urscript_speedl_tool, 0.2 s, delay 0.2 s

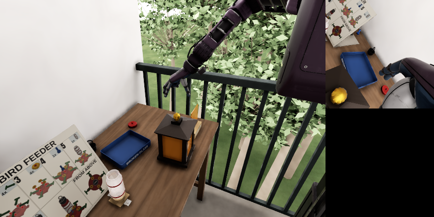R 48 374 710, 0 100 0, -100 0 7, 81, tips 13 -11 103, 20 89 104, 5 90 105, -8 34 56, -18 32 50. Base. Camera 1450, -2 53 85, 100 4 0

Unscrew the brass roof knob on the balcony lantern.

speedl(in_tool([0.042, -0.003, 0.059, -0.03, -0.01, 1.09]), a=5)
rq_move(80)
set_thumb([0.000, 0.013, 0.000])
set_index([0.000, -0.005, 0.000])
set_middle([0.000, -0.012, 0.000])
set_ring([0.000, 0.000, 0.000])
set_little([0.000, 0.000, 0.000])
set_base([0.000, 0.000, 0.00])
